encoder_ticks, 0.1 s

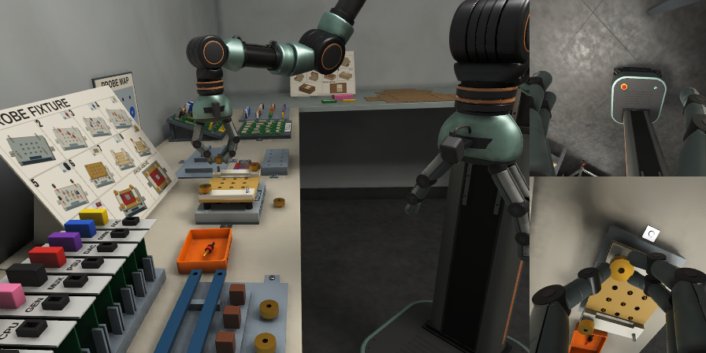R joints 23 17 75 16 -98 -168, 534 -365 99, 0 0 -100, -96 29 0, 15, tips 0 -15 145, 12 18 146, -12 16 146. L joints 13 -10 94 -10 -106 89, 484 182 114, 0 0 -100, 0 -100 0, 126, tips 0 75 145, 12 -74 147, -12 -74 147. Torso joints 880. Base. Camera 941 364 348, -56 -75 -35, -79 61 -5
2308,2242,2897,2228,931,138,15,0,-15,145,12,18,146,-12,16,146,2196,1940,3112,1938,837,3065,126,0,75,145,12,-74,147,-12,-74,147,880,0,0,2048

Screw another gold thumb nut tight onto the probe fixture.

2309,2242,2895,2229,933,141,0,0,-1,139,12,6,142,-12,6,142,2196,1940,3112,1938,837,3065,126,0,75,145,12,-74,147,-12,-74,147,880,0,0,2048
